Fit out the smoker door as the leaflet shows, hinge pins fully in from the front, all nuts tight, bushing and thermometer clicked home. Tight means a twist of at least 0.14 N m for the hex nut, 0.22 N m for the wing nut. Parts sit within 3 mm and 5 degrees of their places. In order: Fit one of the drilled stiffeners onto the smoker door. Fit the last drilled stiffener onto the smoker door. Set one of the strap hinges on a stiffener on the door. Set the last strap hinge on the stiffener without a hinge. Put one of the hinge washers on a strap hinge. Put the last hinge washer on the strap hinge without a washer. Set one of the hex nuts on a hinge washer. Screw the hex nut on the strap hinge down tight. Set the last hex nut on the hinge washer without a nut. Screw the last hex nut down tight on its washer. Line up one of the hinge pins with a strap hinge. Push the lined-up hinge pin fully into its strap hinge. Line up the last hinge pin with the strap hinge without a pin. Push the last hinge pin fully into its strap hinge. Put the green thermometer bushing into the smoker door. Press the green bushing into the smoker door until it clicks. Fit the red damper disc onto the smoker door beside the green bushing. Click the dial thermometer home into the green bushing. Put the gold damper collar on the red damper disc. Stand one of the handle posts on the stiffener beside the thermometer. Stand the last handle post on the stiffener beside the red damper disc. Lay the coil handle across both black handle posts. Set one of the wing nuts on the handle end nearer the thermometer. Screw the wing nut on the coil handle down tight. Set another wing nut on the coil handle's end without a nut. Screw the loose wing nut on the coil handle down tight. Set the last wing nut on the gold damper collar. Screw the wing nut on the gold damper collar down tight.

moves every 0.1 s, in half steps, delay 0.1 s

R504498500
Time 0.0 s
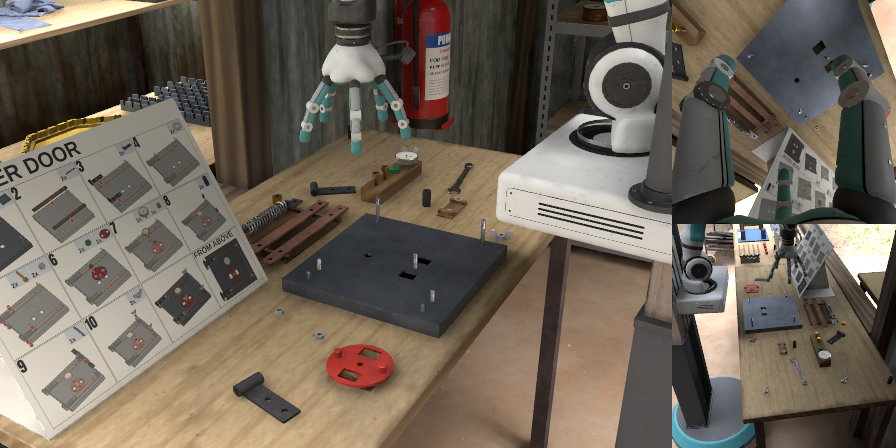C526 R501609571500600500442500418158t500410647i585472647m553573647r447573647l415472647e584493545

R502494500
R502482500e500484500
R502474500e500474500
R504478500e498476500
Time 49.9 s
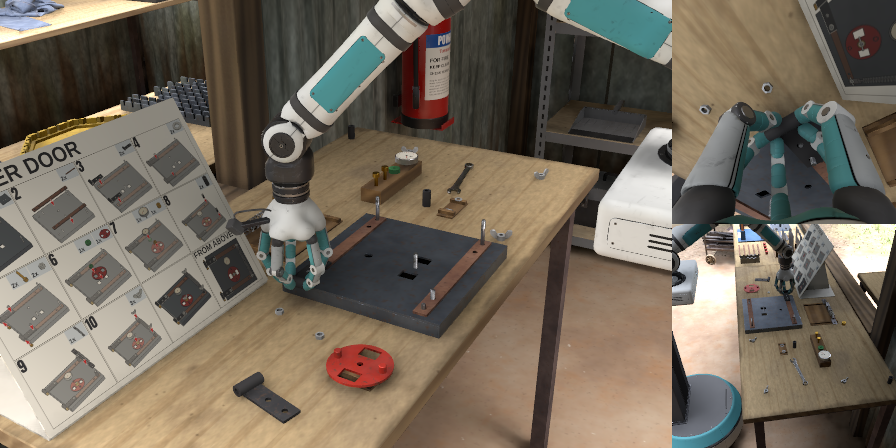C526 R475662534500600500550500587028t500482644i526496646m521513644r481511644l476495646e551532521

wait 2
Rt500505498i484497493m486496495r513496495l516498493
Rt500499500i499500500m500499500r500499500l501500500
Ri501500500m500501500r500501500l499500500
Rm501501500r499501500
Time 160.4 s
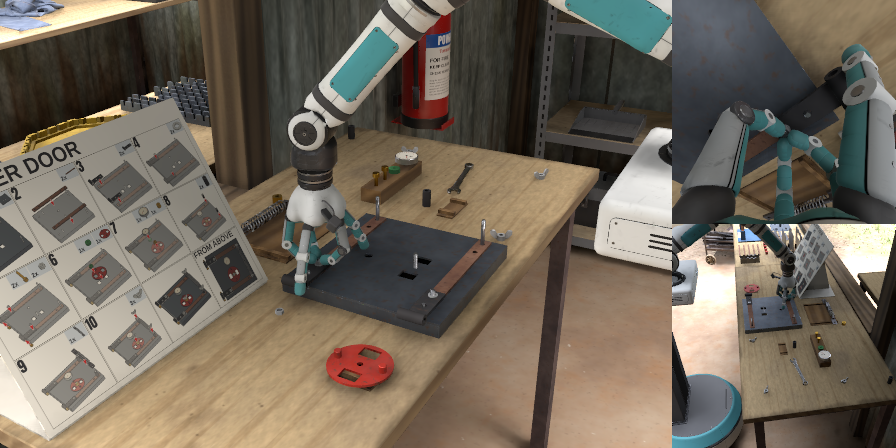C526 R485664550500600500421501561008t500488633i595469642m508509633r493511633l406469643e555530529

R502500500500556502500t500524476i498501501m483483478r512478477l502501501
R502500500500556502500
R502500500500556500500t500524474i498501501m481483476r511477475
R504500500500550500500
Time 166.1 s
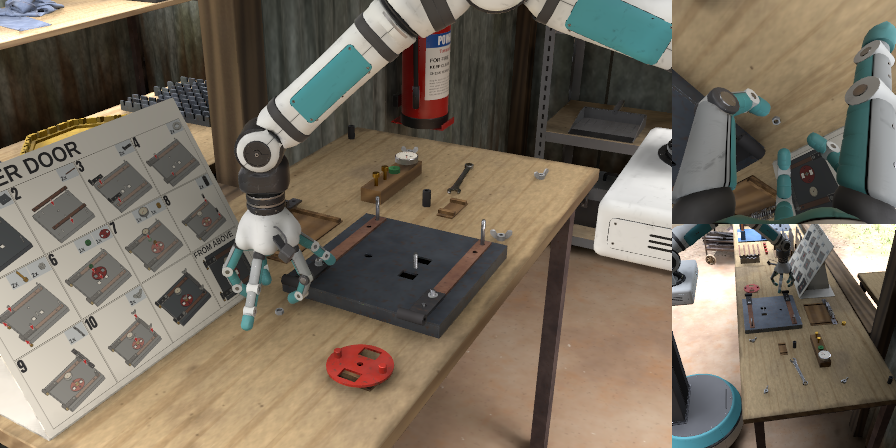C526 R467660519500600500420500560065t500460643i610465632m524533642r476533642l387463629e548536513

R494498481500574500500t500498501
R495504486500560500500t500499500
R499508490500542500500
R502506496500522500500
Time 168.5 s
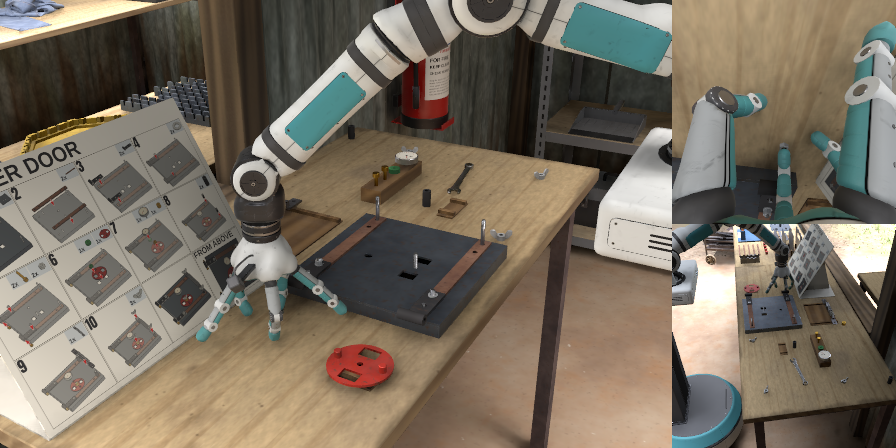C526 R465669515500600501471499596073t500455646i610465632m526536647r474536646l387463629e545542511

R507502487r499500501
R510502483
R512502481
R512502481
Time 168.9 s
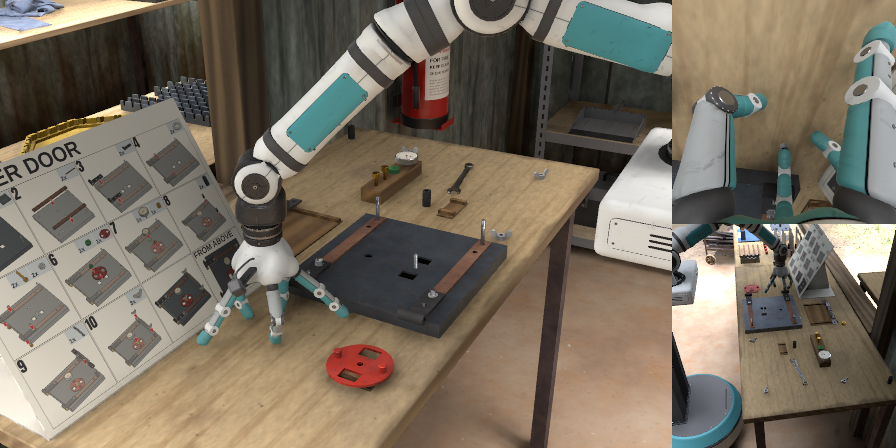C526 R466669512499600501470499596074t500455646i610465632m526536647r474537646l387463629e545542510

R512502479
R512502477
R512502477r498499501
R512502479
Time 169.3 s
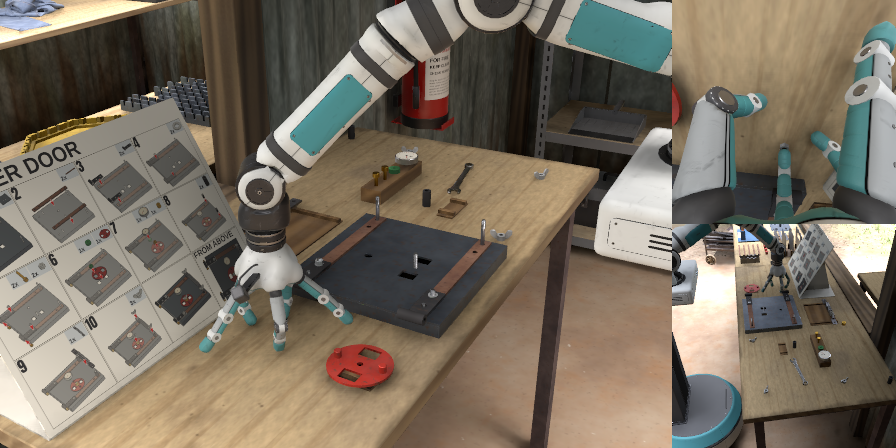C526 R467669507499600501470499596074t500455646i610465632m526536647r474537646l387463629e546540507

R510502481r498499502
R510502483
R509500489
R506496497
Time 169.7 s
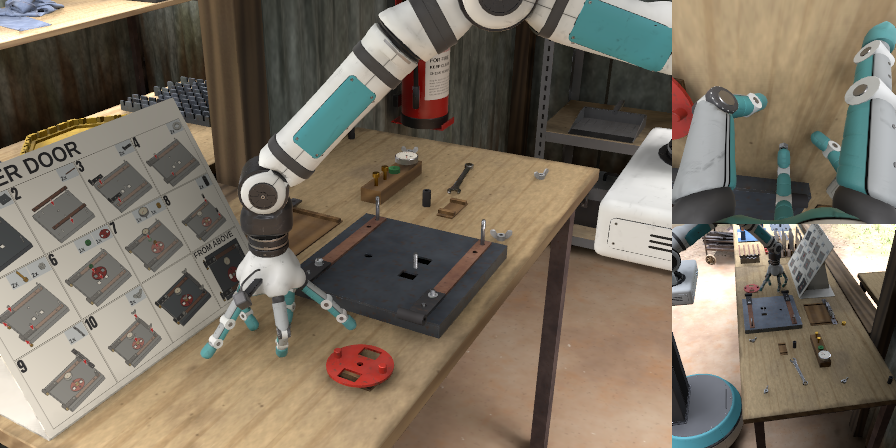C526 R468669503499600501470499596074t500455646i610465632m526536647r473536647l387463629e546539505

R504486500r499500500
R504476502
R504466500r501500499
R504464500
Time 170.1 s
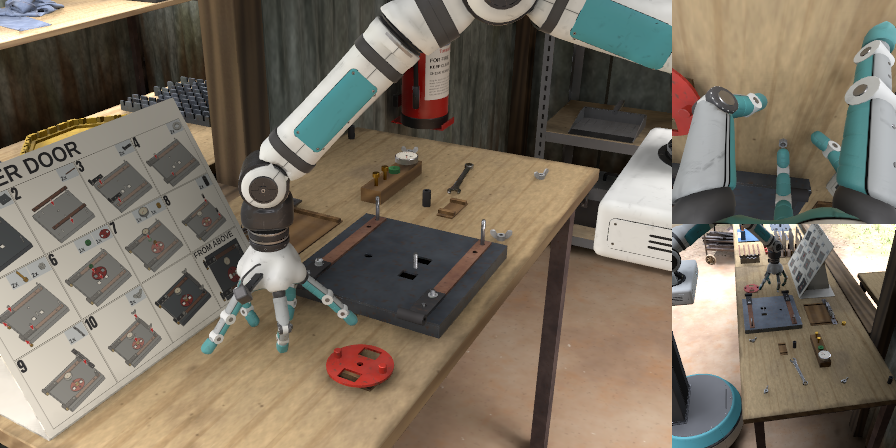C526 R469665503499600500470499596074t500455646i610465632m526536647r472536648l387463629e547537505

R502476500
hold
hold
hold
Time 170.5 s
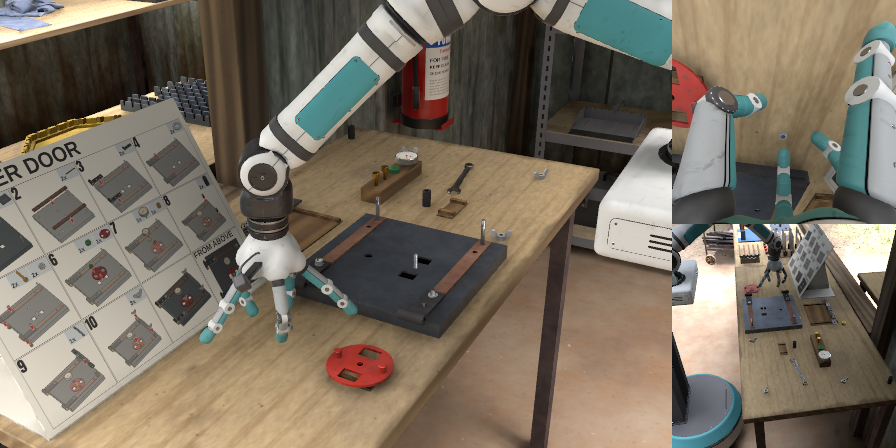C526 R469662503499600500470500596074t500455646i610465632m526536647r473536647l387463629e549534505

R504496500
hold
hold
hold
R502452500500502500500t500503498i503499497m498497497r503497496
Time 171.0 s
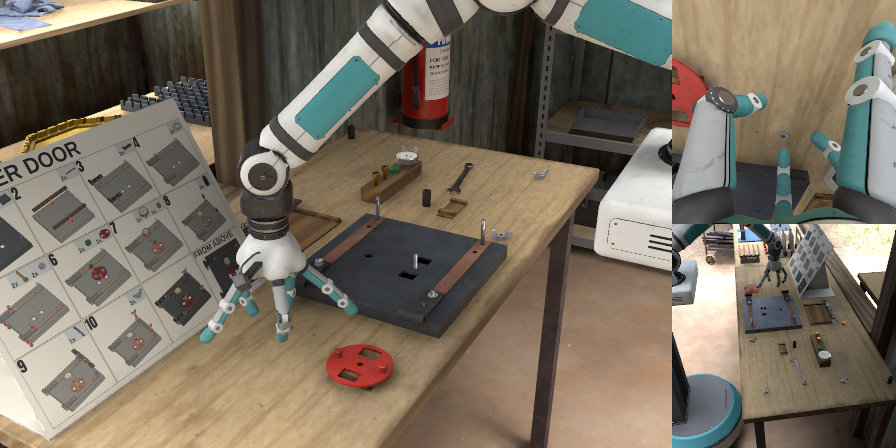C526 R469662503500600500470500596074t500455646i610465632m526536647r473536647l387463629e549534505

R505412506500506500500t500507494m496494493r505494492
R515420535500516500500t500509490m494492489r506492488
R527466563498524500500t500510488m494492488r506492489
R521520554498524500500t500510492m494492492r506492493
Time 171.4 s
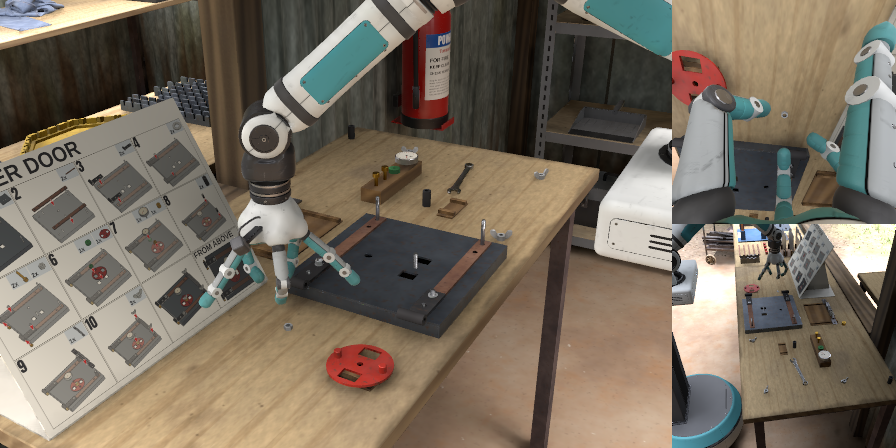C526 R471648508500600500478500598056t500463639i610465632m521529638r479528637l387463629e553526507

R513560531500518498500t500509496m494491496r506492497
R507568511500510498500m498497499r504495499
R504552502m497496500r503496500
R504536500t500503500m498497500
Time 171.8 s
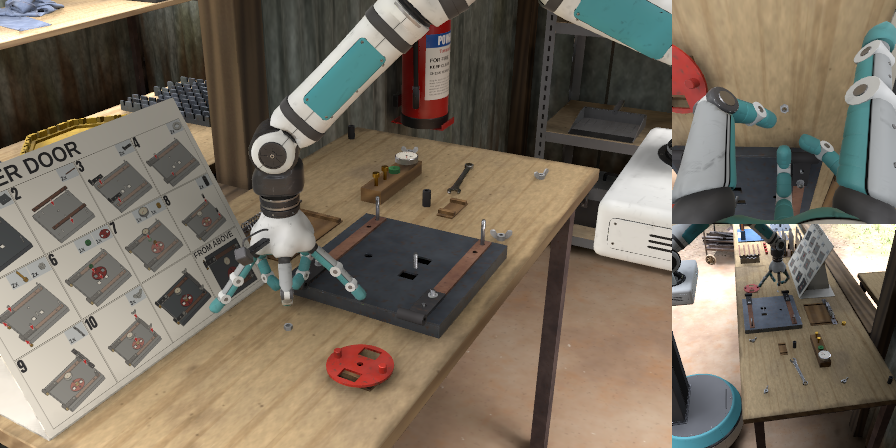C526 R473660514501600499490501599036t500473633i610465632m516521632r485520633l387463629e551530511

R504526500t500503500
R502512500t500494501m499499499r502498499l501500501
R502502500t500502500i502499498m499499500r500499500l499500500
hold
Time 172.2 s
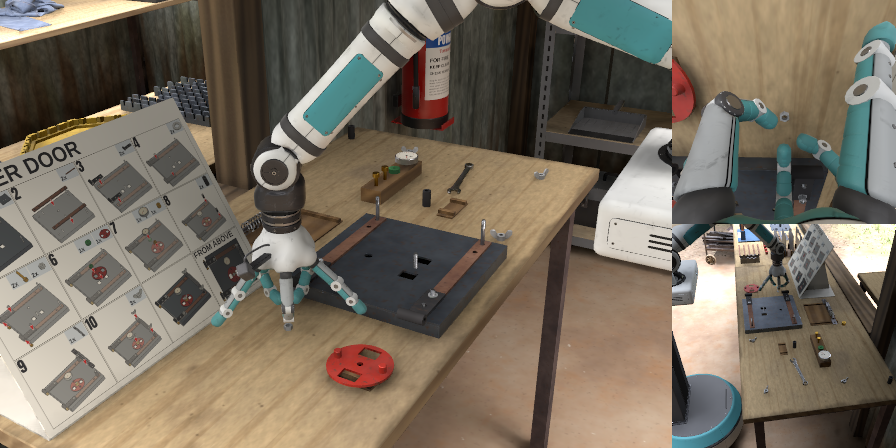C526 R473665514500600499490501599033t500473633i610465632m514519632r487518633l388463629e549534511

Ri504498496
hold
Rr500501500
hold
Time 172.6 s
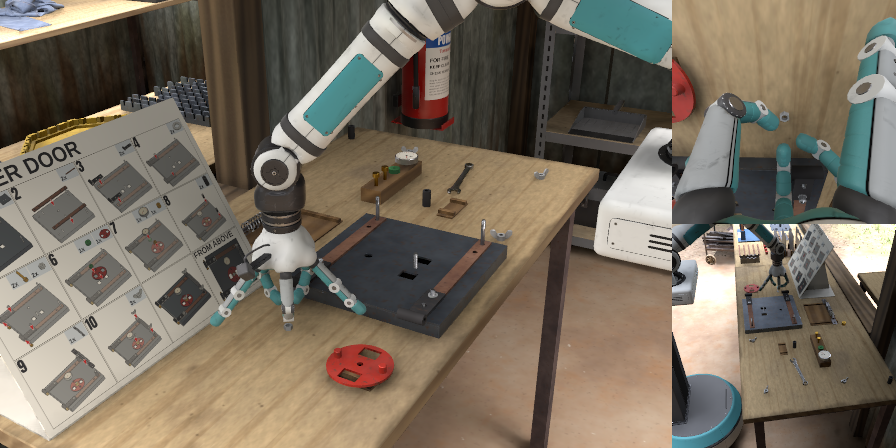C526 R473665514500600499490501599029t500477633i612463630m513518633r486518633l388464630e549534511

Ri501500499
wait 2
R502514500502514500500t500504500m498497500r502497500
R502530500502528500500t500502499i501500499m499499499r501498499l499500499
R502534500500526502500t500504497i499500501m498497498r503496498l501500501
R500524500500516502500t500501500i502499498m499498500r501498500l499499499
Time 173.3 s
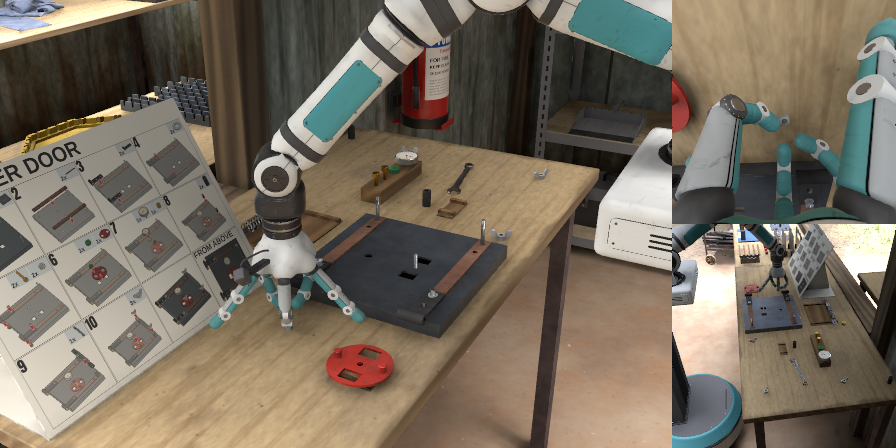C526 R473668514501600500500500600026t500480633i611464631m512517632r487517633l388464631e548536511

R502516500500508500500t500502499i502499498m499498499r501498499
R502512500t500499501m500500501r500500501l498499498
Rt500501500m499500500r501499500l499500499
Rt500503498i498501502m498497498r503497498l502501502
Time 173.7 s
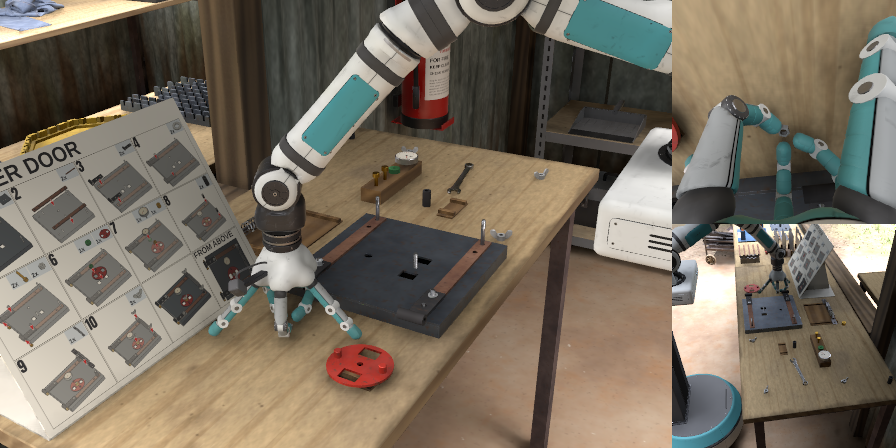C526 R473673514500600500508500600022t500481631i612463630m511515632r489515632l388463630e547539511

R504498500t500501500i500500499m500499500r501499500l500500499
Rt500499501i501500499m501500501r500501501l499500499
Rt500499502m500501502r500500502
Rt500503501m498497501r502497501
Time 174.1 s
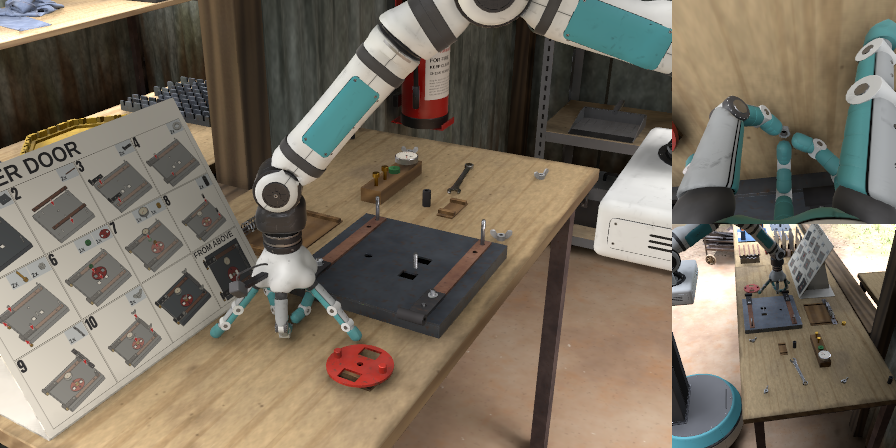C526 R473673514500600500508500600019t500482631i610464632m511514631r490514632l389464630e546539511

Rr503496500
Rt500505500m497496500r503495500
Rt500505500m497496500r503495500
Rt500505500m497496500r503496500
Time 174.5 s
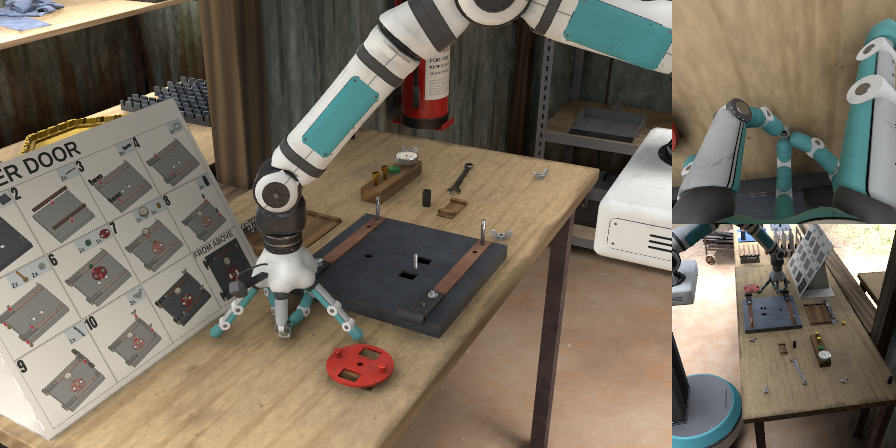C526 R473673514500600500508500600012t500485632i611464631m509512633r492511633l387463629e546539511

Rt500503500m497496500
Rt500502498i501500499m499499498r502498497l501500501
Rt500503496i498500501m498497496r503497496l506502505
Ri496501504
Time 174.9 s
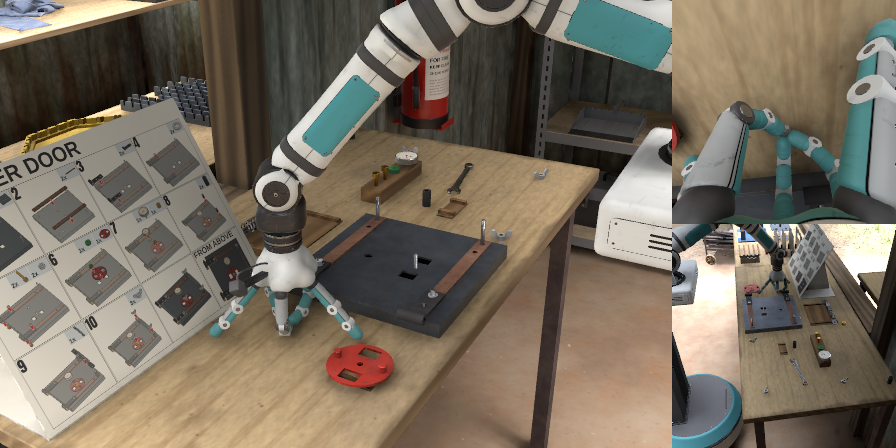C526 R473673514500600500507500600008t500487634i611464631m508510634r493509634l387463629e547539511

Ri495502504r502497497l506502505
Ri496501503m498498498r502498498l506502505
Ri497501503l506502505
Ri495502504l506502504
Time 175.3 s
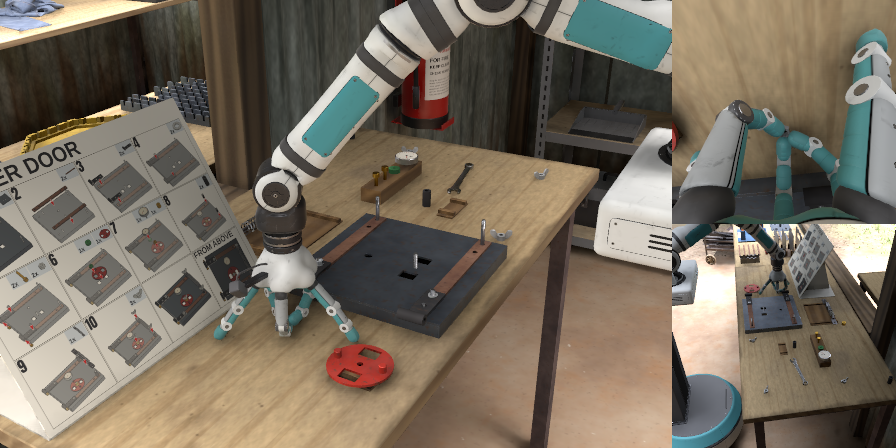C526 R473673514500600500508500600008t500487632i605466636m508510633r493509633l394466635e546539511

Ri496501503l506502504
R502496500i498501501l506502504
R502490502t500503498l507502504
R502478502500498500500i502499499l505502503
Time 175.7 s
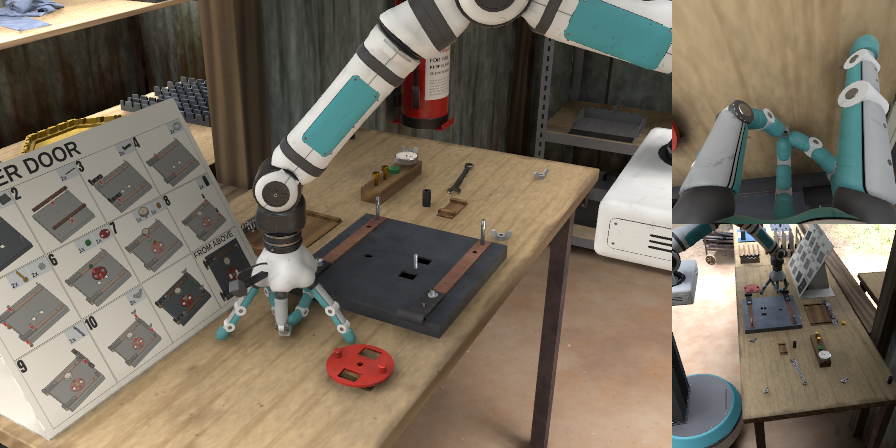C526 R473673514500600500507500600009t500487632i601467639m508510633r493509633l399467639e547539511

R504460500500490500500t500502499i504498497r501499499l502500501
R508448501500478500500i506498495l498499499
R532450505500454500500m499499499l496499498
R559460509500430500500
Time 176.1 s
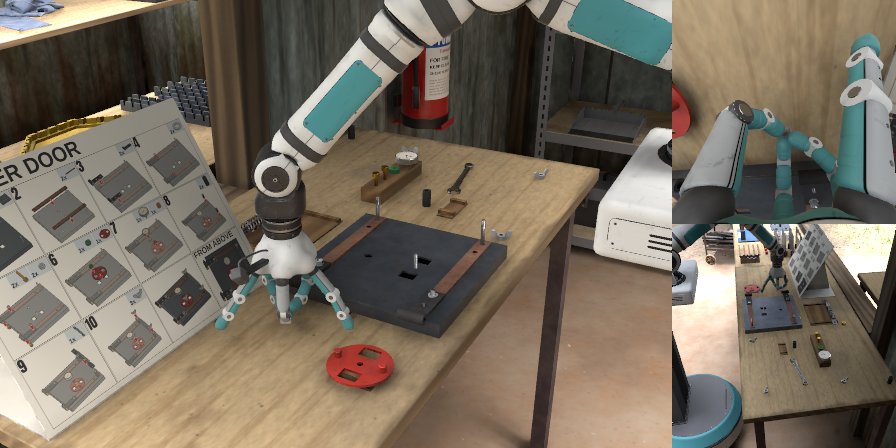C526 R473666514500600500499500600009t500487633i603466638m508510633r493509633l403468641e549534511

R583474513500418500500t500502498i499501501l498499498
R595486514500414500500i497501502
R599490515500414500500
R599490515500416500500
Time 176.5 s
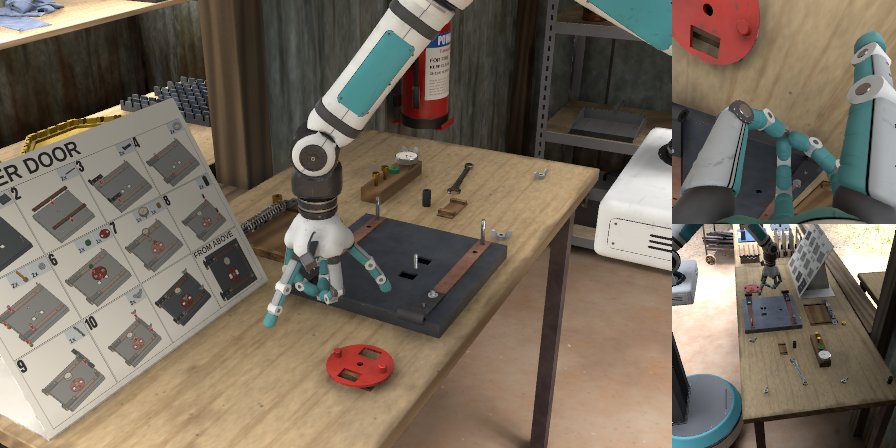C526 R489660516499600500445500583009t500487632i603467637m508510633r493509633l400467639e557521512

R601492515502416498500
R601492515502414498500
R599492515500414498500
R595492514500418498500
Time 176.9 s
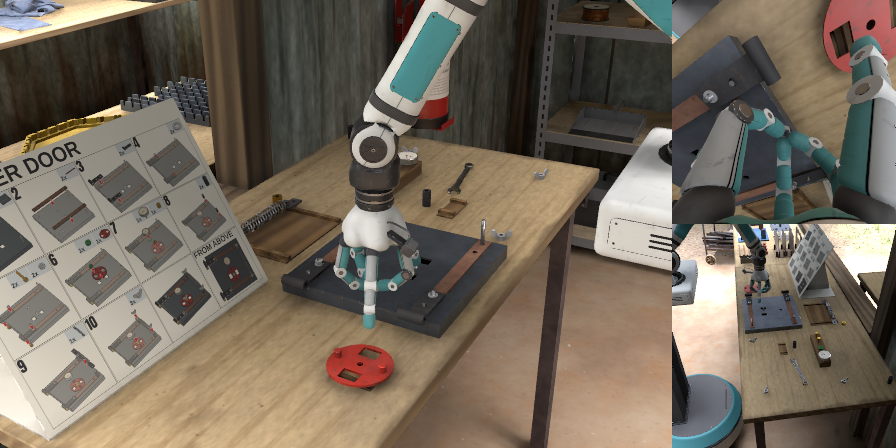C526 R511658519499600500406499534009t500487632i601467638m508510633r493509633l400467638e567510514

R583492513500430500500
R567494510500444500500
R546502506500460498500
R528506504500476498500
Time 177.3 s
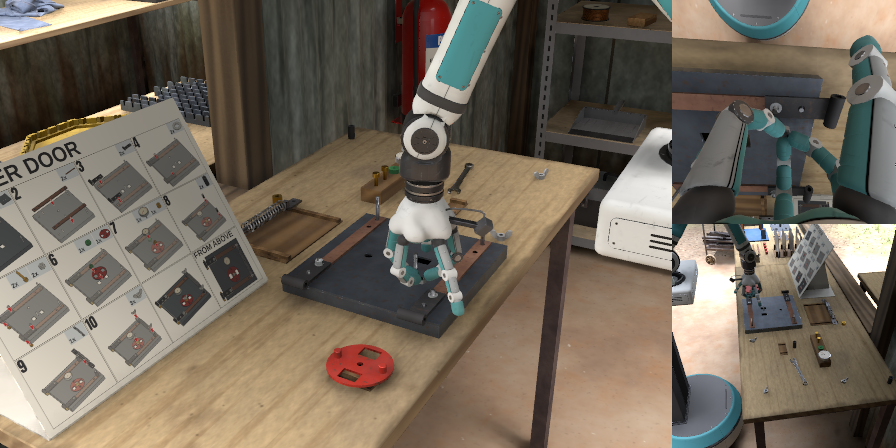C526 R528657522499600500402499481009t500487632i601467638m508510633r493509633l400467638e575504515

R514506503
R506500501500498500500
hold
hold
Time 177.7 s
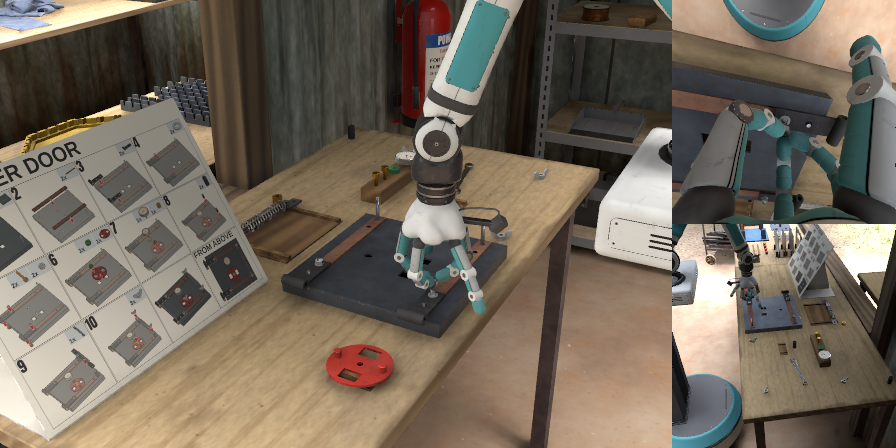C526 R532658522500600500404500471009t500487632i601467638m508510633r493509633l400467638e576504516

hold
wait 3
R502506502
R502512502
R502512502
